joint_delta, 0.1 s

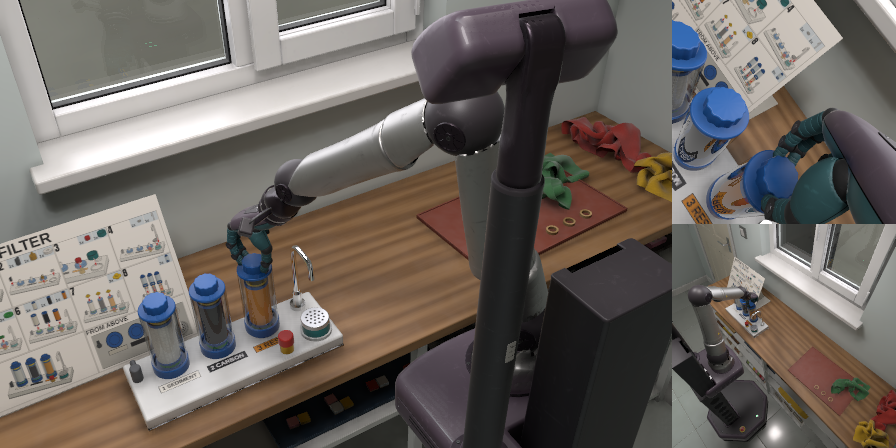R joints -52 17 -24 111 9 18 -1, 475 263 1006, -1 1 -100, 91 42 0, 35, tips 15 19 124, 23 69 125, 6 69 125, -10 40 61, -21 39 56. Torso joints 666. Base. Camera -507 595 1868, 70 -36 -61, -49 -87 -4

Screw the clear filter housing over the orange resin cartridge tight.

R280553293487354546843485t501515497i499494499m500490497r500500497l501500499 B500500500
